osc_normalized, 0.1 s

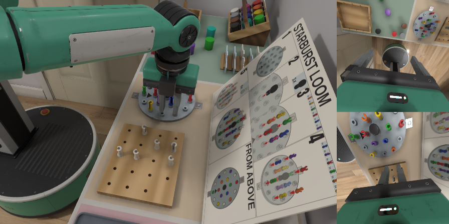R 686 -155 882, 0 1 -100, 100 0 0, 22. L 551 155 1120, 0 0 -100, 0 -100 0, 110. Camera 756 -556 1302, -12 67 -73, 98 22 4

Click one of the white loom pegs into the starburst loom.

[0.050, -0.124, -0.016, -0.009, -0.006, -0.051, 0.60, 0.000, 0.000, 0.000, 0.000, 0.000, 0.000, -1.00]
